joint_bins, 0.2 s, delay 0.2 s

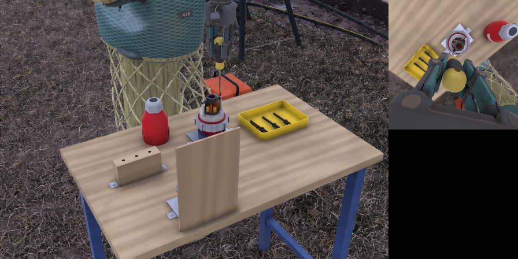R joints 122 45 70 119 -69 -83 133, 615 -137 316, 0 -1 -100, -90 -43 0, 31. Torso joints 729. Base. Camera 1723 -943 913, -71 45 -54, 55 84 -2

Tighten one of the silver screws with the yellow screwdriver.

130 128 129 127 131 125 121 49 128 128 128 128
